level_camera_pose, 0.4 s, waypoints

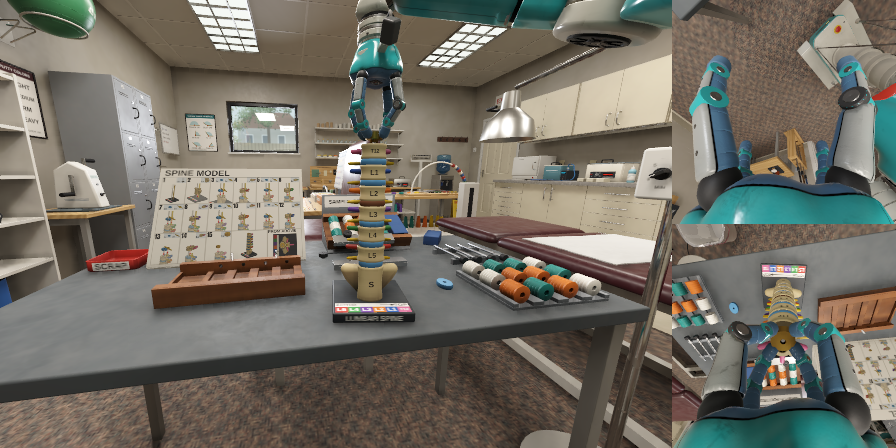R 63 -69 440, 0 100 0, -74 -1 67, 22, tips 0 -18 123, 17 0 123, 0 18 123, -19 0 123. L -358 -59 43, 0 100 0, 89 0 45, 126, tips 0 73 123, 73 0 123, 0 -73 123, -73 0 123. Base. Head -27 11. Camera 248, 0 19 98, 100 0 0
R516483360500600500426499567022t500500500i500500500m500500500r500500500 L410485261500600500589500545126t500500500i500500500m500500500r500500500 B500500500 E500500

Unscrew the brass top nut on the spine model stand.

R516483360500600500499500600031t500495500i505500500m500505500r495500500 L411485261500600500589500545126
